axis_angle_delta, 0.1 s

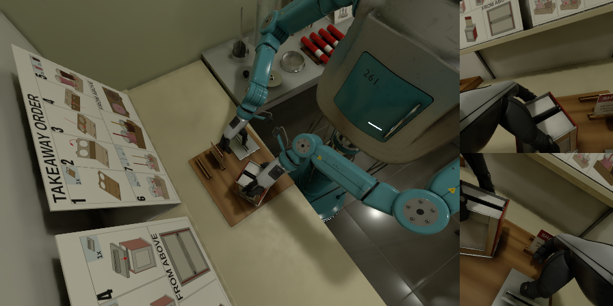R 416 -234 73, 3 21 -98, 99 -13 0, 52, tips 15 13 125, 21 80 126, 4 80 125. L 456 -74 132, 14 -40 -91, -94 -35 0, 93, tips 15 8 124, 21 -101 126, 4 -99 125. Base. Camera 671 111 883, -24 -37 -90, -81 58 -2

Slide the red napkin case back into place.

right position: 0.0 0.0 0.0; gripper: 5.2; thumb: 0.0 -0.1 0.0; index: 0.0 -0.1 0.0; middle: 0.0 0.0 0.0
left position: 0.1 0.1 -0.1; rotation: 0.00 0.00 -1.00 0.5; gripper: 7.8; thumb: 0.1 -3.5 0.2; index: -0.1 2.1 0.4; middle: 0.0 1.4 0.0
base: 0.0 0.0 0.0
